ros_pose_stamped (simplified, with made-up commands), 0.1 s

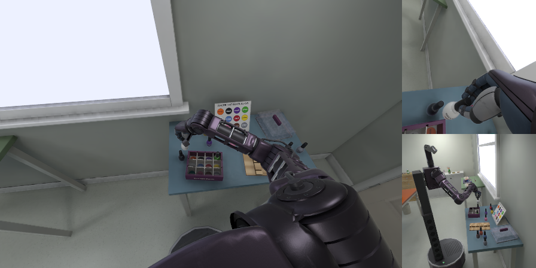R 494 -144 171, 0 0 -100, 93 37 0, 9, tips 13 29 104, 19 51 105, 5 50 105, -8 35 48, -18 34 43. Base. Camera 117 -37 719, 54 -27 -80, -46 -89 0
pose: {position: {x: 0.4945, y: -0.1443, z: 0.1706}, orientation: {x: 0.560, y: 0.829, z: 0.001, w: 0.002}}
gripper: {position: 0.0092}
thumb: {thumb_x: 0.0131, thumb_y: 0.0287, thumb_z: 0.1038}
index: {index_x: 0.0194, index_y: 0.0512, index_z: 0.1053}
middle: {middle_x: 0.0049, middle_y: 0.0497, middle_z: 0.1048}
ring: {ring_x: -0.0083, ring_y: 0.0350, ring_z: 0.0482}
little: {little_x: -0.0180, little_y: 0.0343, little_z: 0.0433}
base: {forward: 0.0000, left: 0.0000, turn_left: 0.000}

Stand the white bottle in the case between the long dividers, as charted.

pose: {position: {x: 0.4520, y: -0.1505, z: 0.1830}, orientation: {x: 0.521, y: 0.853, z: 0.000, w: -0.003}}
gripper: {position: 0.0000}
thumb: {thumb_x: 0.0139, thumb_y: 0.0378, thumb_z: 0.1009}
index: {index_x: 0.0186, index_y: 0.0458, index_z: 0.1035}
middle: {middle_x: 0.0049, middle_y: 0.0449, middle_z: 0.1029}
ring: {ring_x: -0.0084, ring_y: 0.0351, ring_z: 0.0477}
little: {little_x: -0.0177, little_y: 0.0344, little_z: 0.0430}
